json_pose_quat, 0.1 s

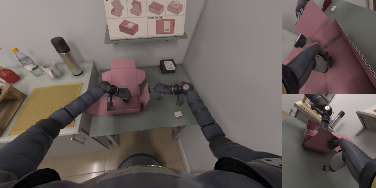R 532 -108 80, 16 43 -89, 32 83 46, 67, tips 15 6 125, 24 88 126, 7 88 125, -10 40 66, -21 39 60. L 542 81 17, 14 2 -99, -15 99 0, 0, tips 15 -37 124, 23 -47 124, 6 -48 124, -10 -42 60, -22 -40 55. Base. Head -3 54. Camera 119 -3 672, 59 -3 -81, -5 -100 0
{"right": {"position": [0.532, -0.108, 0.080], "rotation": [0.042, 0.176, 0.956, 0.231], "gripper": 0.067, "thumb": [0.015, 0.006, 0.125], "index": [0.024, 0.088, 0.126], "middle": [0.007, 0.088, 0.125], "ring": [-0.010, 0.040, 0.066], "little": [-0.021, 0.039, 0.060]}, "left": {"position": [0.542, 0.081, 0.017], "rotation": [0.071, -0.076, 0.995, 0.005], "gripper": 0.000, "thumb": [0.015, -0.037, 0.124], "index": [0.023, -0.047, 0.124], "middle": [0.006, -0.048, 0.124], "ring": [-0.010, -0.042, 0.060], "little": [-0.022, -0.040, 0.055]}, "base": [0.000, 0.000, 0.000], "head": [-0.053, 0.943]}

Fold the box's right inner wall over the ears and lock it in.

{"right": {"position": [0.538, -0.124, 0.079], "rotation": [0.040, 0.174, 0.956, 0.231], "gripper": 0.068, "index": [0.023, 0.089, 0.126]}, "left": {"position": [0.545, 0.059, 0.007], "rotation": [0.068, -0.080, 0.994, 0.007], "thumb": [0.017, -0.056, 0.117], "index": [0.021, -0.042, 0.121], "middle": [0.005, -0.042, 0.121], "ring": [-0.010, -0.042, 0.059], "little": [-0.021, -0.040, 0.054]}, "head": [-0.054, 0.943]}
